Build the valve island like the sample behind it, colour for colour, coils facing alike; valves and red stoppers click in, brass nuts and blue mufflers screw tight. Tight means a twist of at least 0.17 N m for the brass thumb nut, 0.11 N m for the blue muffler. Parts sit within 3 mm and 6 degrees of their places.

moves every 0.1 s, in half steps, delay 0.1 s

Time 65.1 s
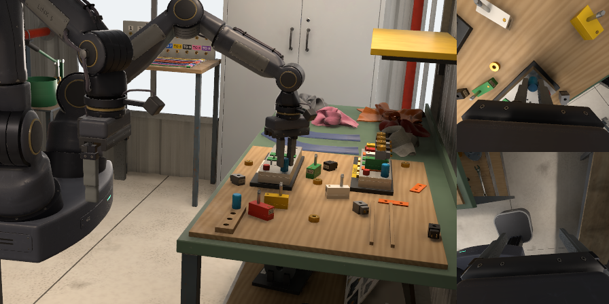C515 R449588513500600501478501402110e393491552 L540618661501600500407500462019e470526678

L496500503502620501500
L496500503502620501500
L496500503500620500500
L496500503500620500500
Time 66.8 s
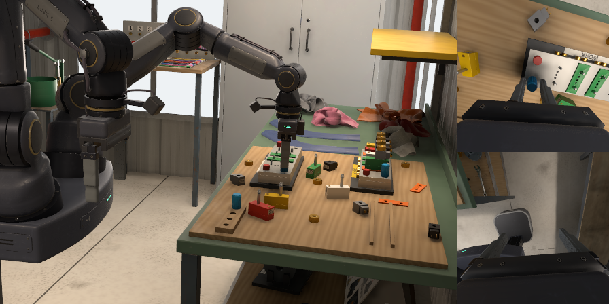C515 R449588513500600500478501402110e393491552 L539618662500600500508500600029e470535689

L497498496500466500500
L498498499500436500500
L498498499501406498500
L498498499501386498500
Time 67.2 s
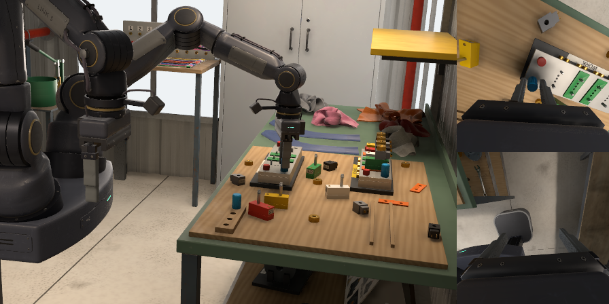C515 R449588513500600500478501402110e393491552 L539619662500600500485500599028e470533688

L498498499500384500500
L498498499500382500500
L498498499500378500500
L497498501500378500500
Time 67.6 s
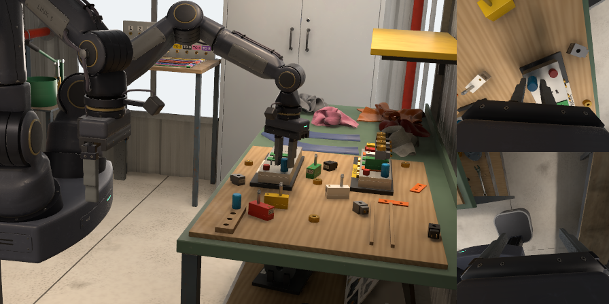C515 R449588513500600500478500402110e393491552 L539619662500600500417500556028e470530683

L497498501500380500500
L498498499500380500500
L498498499500380500500
L497498501500382500500e501492480
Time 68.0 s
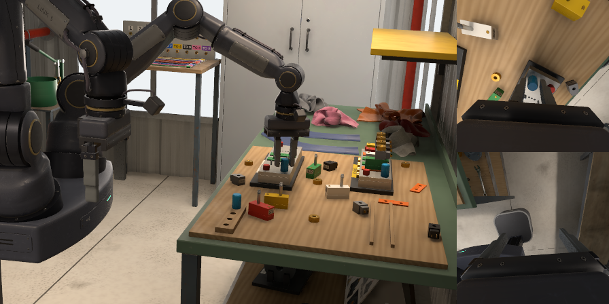C515 R449588513500600500478500402110e393491552 L539619662500600500402500483028e470526678

L497498501500380500500
L498498499500380500500
L498496499500380500500
L498498499500380500500
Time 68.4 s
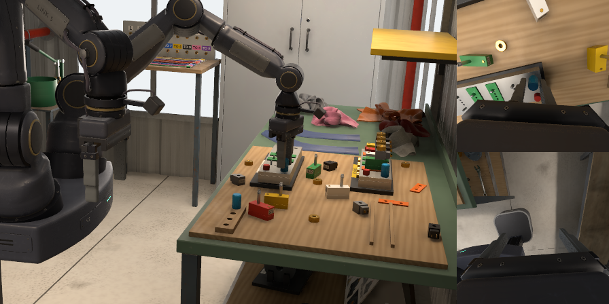C515 R449588513500600500478500402110e393491552 L539619662500600500458500409028e470524673

L497498501500380500500
L498498499500382500500
L498498499500382500500
L498498499500380500500
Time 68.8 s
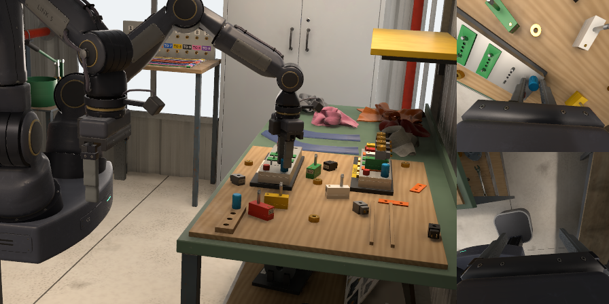C515 R449588513500600500478500402110e393491552 L539618662500600500542500409028e471522667

L497498501500382500500
L497500501500382500500
L498500499500380500500e504498475
L498498499500382500500
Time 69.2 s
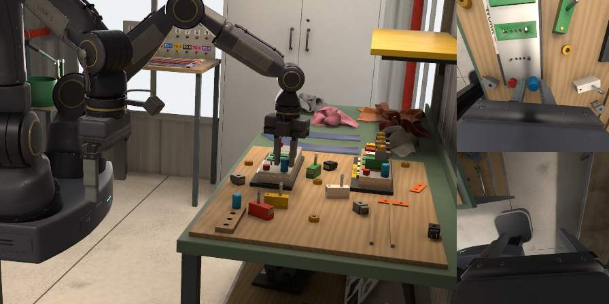C515 R449588513500600500478501402110e393491552 L539618662500600500593500463028e471521661

L497498501500382500500
L497498501500380500500
L498498499500382500500
L498498499500394500500
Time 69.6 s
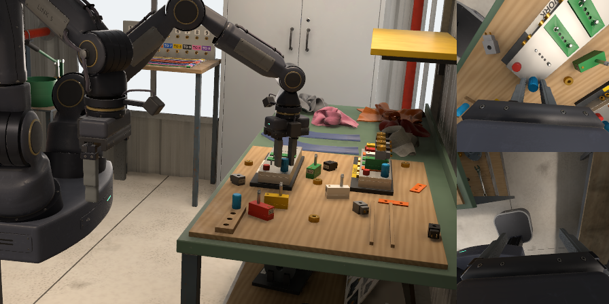C515 R449588513500600501478501402110e393491552 L539618662500600500584500555028e472520655

L498500499502418501500
L497498501503450499484
L498498499501476498500
hold
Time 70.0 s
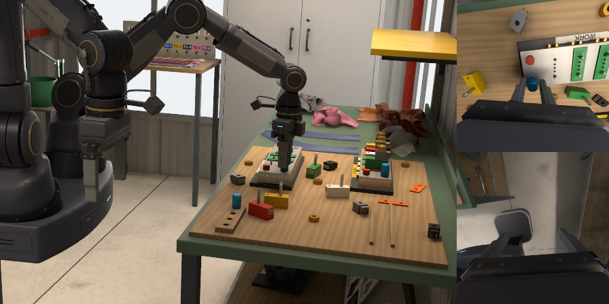C515 R449588513500600501478501402110e393491552 L539618662500600500540500591028e472521649

hold
hold
hold
L497500501500512500500
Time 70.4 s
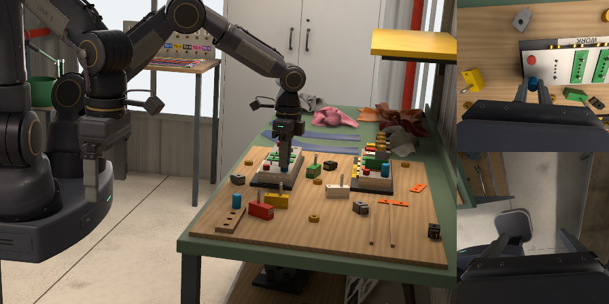C515 R449588513500600501478501402110e393491552 L539618661500600500535500594019e472521649

L497500501500534500504
L497500501500566500500
L497500501500594500500
L497500501500610500500
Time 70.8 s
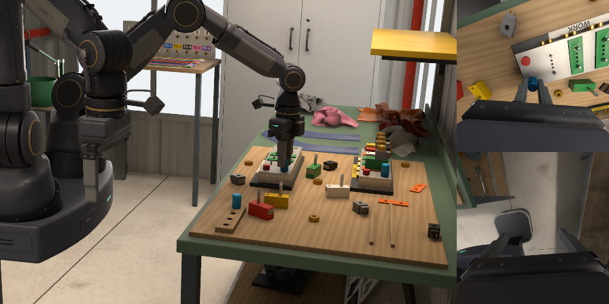C515 R449588513500600501478501402110e393491552 L539618662500600500564500577019e472520651

L498500499500616500500
L496500498500622500500
L496500498500622500500
L496500498500620500500
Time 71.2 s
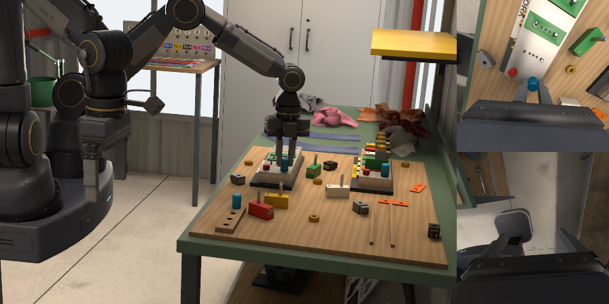C515 R449588513500600501478501402110e393491552 L540618662500600500600500505019e471520658

L496500498500622500500
L494500499500620500500
L494500499500618500500
L494500499500620500500
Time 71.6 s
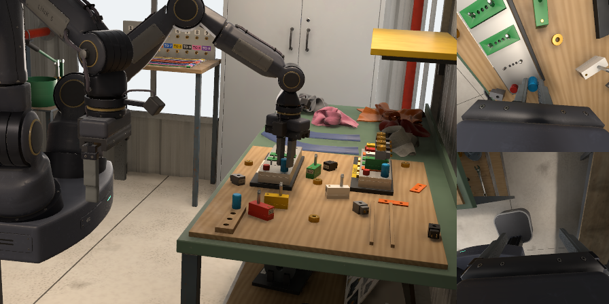C515 R450588513500600501478501402110e393491552 L540618662500600500568500427019e471521664

L494500499500620500500
L494500499500618500500
L493500501500618500500e501514534
L493500501500620500500
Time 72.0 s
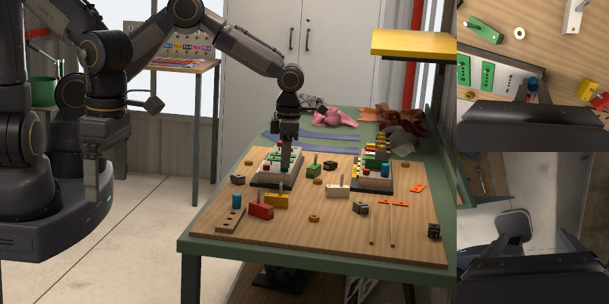C515 R449588513500600501478501402110e393491552 L540618661500600500488500401019e471523670

L493500501502620501500
L493500501502622501500
L494500504502618501500
L494500504502620501500
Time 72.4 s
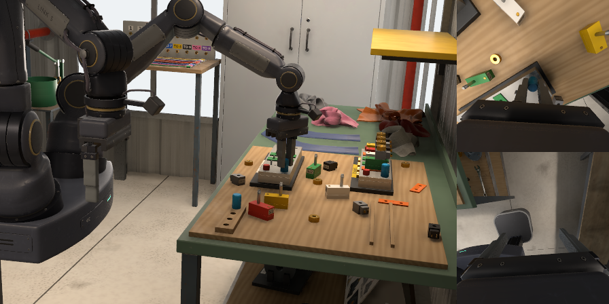C515 R449588513500600501478501402110e393491552 L540619661501600500424500435019e470525676

L494500504502620501500
L496500504502620501500
L496500504500620500500
L496500504500620500500
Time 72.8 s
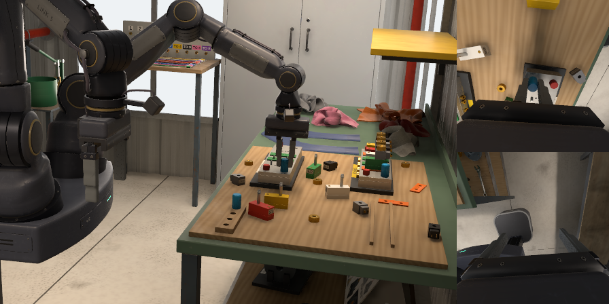C515 R449588513500600501478501402110e393491552 L540619661500600500403500526019e470528681

L496500503500622500500
L498500504500618500500
L498500504500618500500e501522525
L498500504501608498500
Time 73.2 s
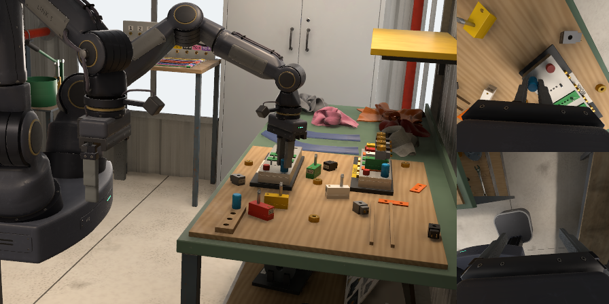C515 R449588513500600501478501402110e393491552 L539619661500600500447500585019e470531685

L499500502501582498500
L499500502500552500500
hold
L499500502500506500500
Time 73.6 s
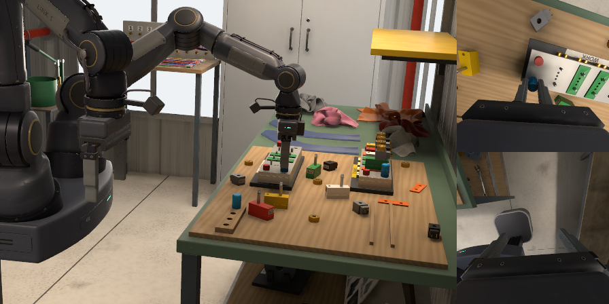C515 R449588513500600501478501402110e393491552 L539619661500600500505500600019e470534688

hold
hold
L499500502500498500510
L499500502500498500509
hold
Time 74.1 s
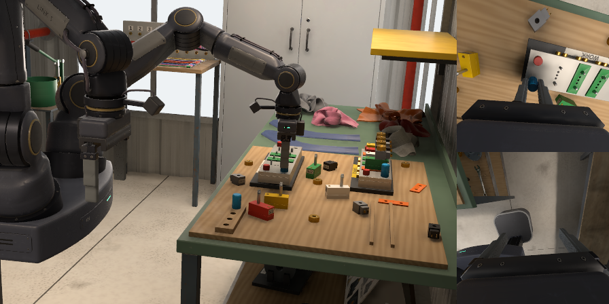C515 R449588513500600501478501402110e393491552 L539619661500600500509500600019e470534689

hold
L496498498
hold
L496498498500488500500
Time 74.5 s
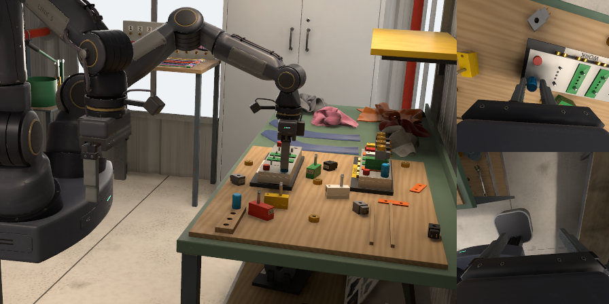C515 R449588513500600500478501402110e393491552 L539619662500600500508500600028e470534689

L498498499500466500500
L498498499501438498500
L498498499501408498500
L498498499500388500500
